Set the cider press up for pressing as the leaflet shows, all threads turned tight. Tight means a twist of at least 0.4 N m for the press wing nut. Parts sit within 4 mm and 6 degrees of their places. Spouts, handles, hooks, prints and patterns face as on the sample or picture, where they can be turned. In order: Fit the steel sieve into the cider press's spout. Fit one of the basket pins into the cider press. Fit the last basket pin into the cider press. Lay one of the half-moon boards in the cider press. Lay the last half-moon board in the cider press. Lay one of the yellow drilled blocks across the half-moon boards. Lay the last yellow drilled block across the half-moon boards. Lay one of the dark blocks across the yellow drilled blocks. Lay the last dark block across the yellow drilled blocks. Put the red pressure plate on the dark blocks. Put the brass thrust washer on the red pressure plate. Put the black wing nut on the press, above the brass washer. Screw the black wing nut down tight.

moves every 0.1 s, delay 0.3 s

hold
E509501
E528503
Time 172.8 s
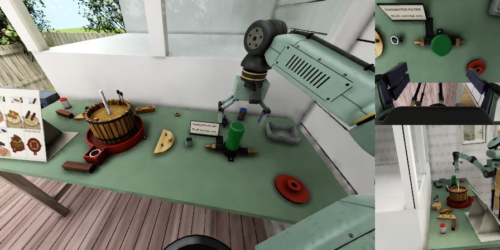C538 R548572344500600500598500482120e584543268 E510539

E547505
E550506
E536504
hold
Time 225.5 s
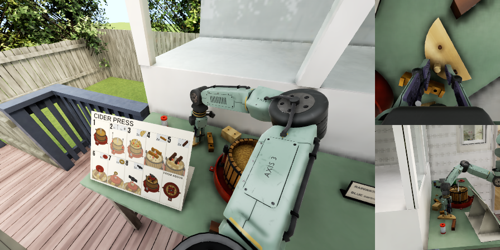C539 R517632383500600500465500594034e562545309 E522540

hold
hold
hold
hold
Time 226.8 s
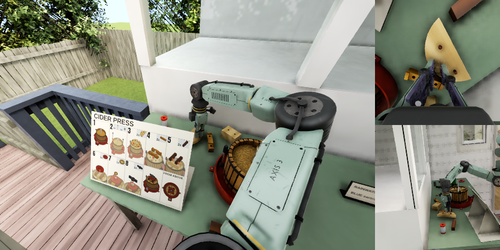C539 R516623382500600500465500594014e564546307 E522540

R493472474e509497489
R493478469e512501488
R497483469500503500500e514502486
R503487473499506500500e512496484
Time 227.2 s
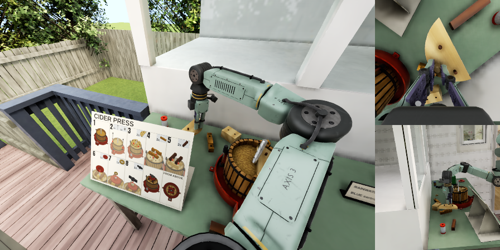C539 R514603376500600501465499594014e570548303 E522540

R505490480499512500500e508492485
R505493487499517500500e505490487
R505494490499519500500
R505494490500519501500e506499492
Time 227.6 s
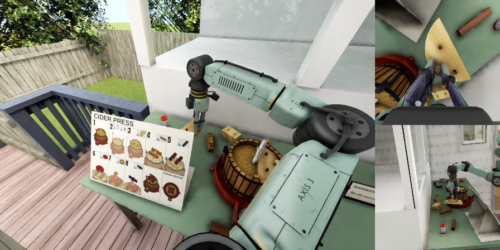C539 R514597365500600501469499595014e574548298 E522540

R506493490500519500500e508507494
R507494491500520500500
R507494491499519500500
R507494491500519500500
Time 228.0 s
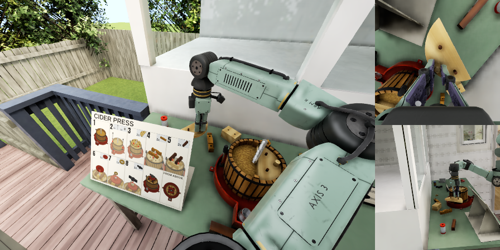C539 R516594360500600500495500600014e576545293 E522540

R507494491500519500500
R508494491500519500500e505497490
R508493492499519500500e506503493
R508494492500519500500e505501492
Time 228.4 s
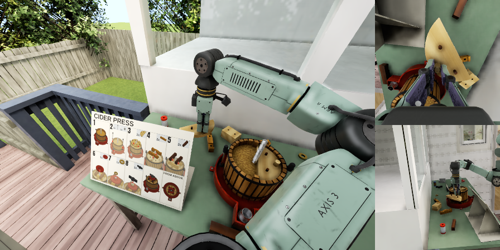C539 R519591356500600500524500597014e579544289 E522540

R508494493500519500500e503495489
R508493492500519500500
R508493492499519500500
R508494492500519500500e504499491
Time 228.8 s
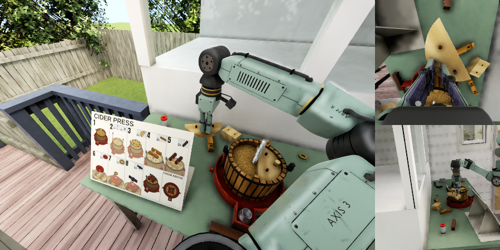C539 R522588352500600500550500587014e581544285 E522540

R508494492500519500500e506505494
R508494492500519500500e505502492
R509495493500519500500e503495489
R509494492500519500500e501491487
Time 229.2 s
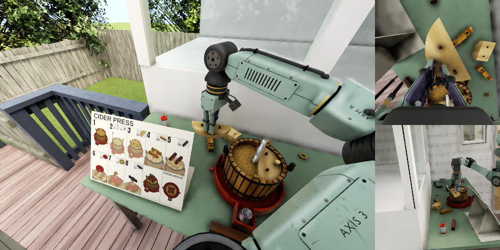C539 R526585349500600500573500569014e582542280 E522540

R509494492500519500500e501491486
R508494493500519500500e503499490
R509495493500519500500e505506494
R509495492499519500500e505503492
